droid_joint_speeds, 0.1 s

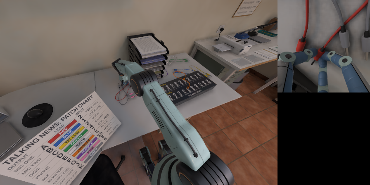R joints -11 58 44 -17 61 -18, 680 78 744, 14 -20 -97, 81 58 0, 6, tips 0 -23 146, 3 1 146, -7 1 147. Torso joints 150. Base. Camera 52 184 1394, 58 -21 -79, -34 -94 0

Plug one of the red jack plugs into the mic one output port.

[0.00, -0.26, 0.08, 0.05, 0.22, -0.07, 0.90, 0.000, 0.000, 0.000, 0.000, 0.000, 0.000, 0.000, 0.000, 0.000, 0.001, 0.000, 0.000, 0.00]
